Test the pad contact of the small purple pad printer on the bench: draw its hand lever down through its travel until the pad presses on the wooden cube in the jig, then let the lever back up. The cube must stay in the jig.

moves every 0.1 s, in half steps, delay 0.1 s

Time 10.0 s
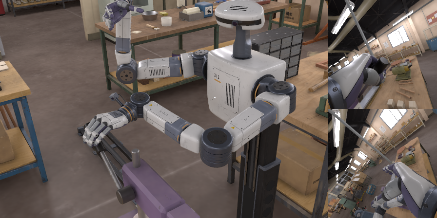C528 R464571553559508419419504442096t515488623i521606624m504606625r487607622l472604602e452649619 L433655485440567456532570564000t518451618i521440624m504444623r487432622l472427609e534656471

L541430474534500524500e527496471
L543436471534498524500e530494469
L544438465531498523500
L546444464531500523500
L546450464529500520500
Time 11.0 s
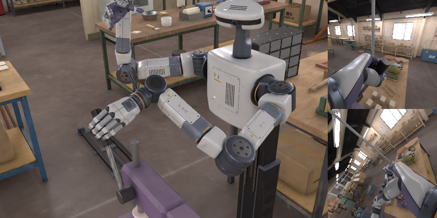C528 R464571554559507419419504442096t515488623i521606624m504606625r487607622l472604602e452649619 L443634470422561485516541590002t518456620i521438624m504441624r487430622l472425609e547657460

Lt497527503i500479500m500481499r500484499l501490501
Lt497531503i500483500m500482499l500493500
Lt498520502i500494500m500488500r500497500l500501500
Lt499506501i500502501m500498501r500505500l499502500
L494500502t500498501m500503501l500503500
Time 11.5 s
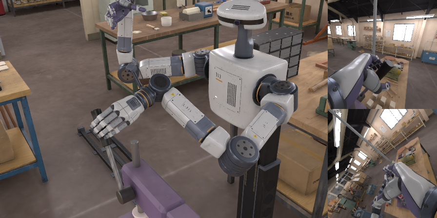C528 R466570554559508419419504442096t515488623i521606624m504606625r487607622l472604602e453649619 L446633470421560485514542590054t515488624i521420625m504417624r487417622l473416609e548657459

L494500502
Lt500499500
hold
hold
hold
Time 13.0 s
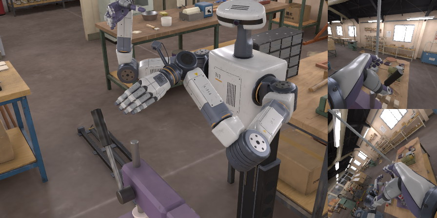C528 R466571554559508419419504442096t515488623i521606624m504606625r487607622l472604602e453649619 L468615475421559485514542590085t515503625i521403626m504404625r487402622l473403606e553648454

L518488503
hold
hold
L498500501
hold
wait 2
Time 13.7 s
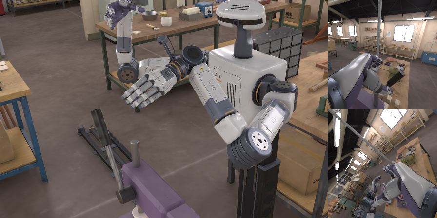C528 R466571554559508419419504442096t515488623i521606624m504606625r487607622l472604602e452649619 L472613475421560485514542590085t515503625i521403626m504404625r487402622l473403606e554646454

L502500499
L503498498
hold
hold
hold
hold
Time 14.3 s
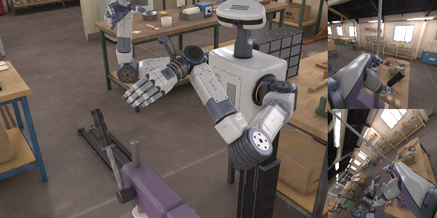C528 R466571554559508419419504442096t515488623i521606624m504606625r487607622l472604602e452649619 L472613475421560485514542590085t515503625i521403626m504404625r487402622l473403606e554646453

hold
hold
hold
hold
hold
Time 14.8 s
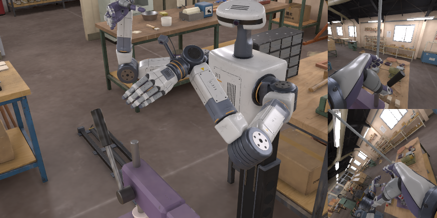C528 R466571554559508419419504442096t515488623i521606624m504606625r487607622l472604602e452649619 L472613475421560485514542590085t515503625i521403626m504404625r487402622l473403606e554646453

done
